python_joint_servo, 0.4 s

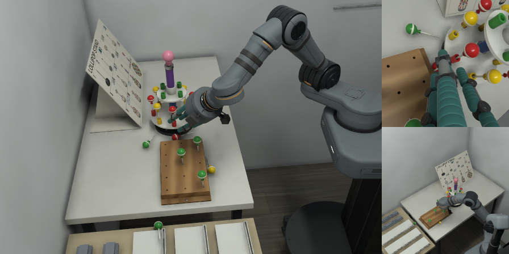R joints 41 -77 32 100 -74 61 24, 645 -5 101, 54 -43 -72, 37 -65 66, 36. Torso joints 644. Base. Camera 522 1007 906, 6 -77 -63, -100 -4 -4
arm.servo_j([0.715, -1.349, 0.566, 1.737, -1.295, 1.059, 0.417])
arm.gripper.move(0.036)
torso.move(0.644)
base.move(0.000, 0.000, 0.000)

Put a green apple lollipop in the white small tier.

arm.servo_j([0.630, -1.119, 0.620, 1.523, -0.967, 1.011, 0.255])
